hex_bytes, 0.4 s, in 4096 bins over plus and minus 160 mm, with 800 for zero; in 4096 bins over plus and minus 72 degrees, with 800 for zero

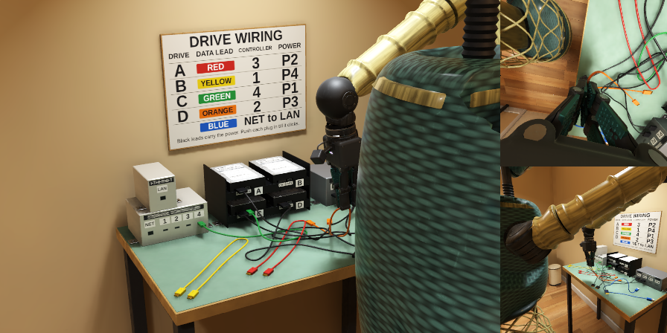R 202 472 1230, 13 99 5, -34 0 94, 3. Base. Camera 619, -1 30 95, 100 3 0

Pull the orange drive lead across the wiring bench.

9DD7A443C8257FC8F4FFE800800800
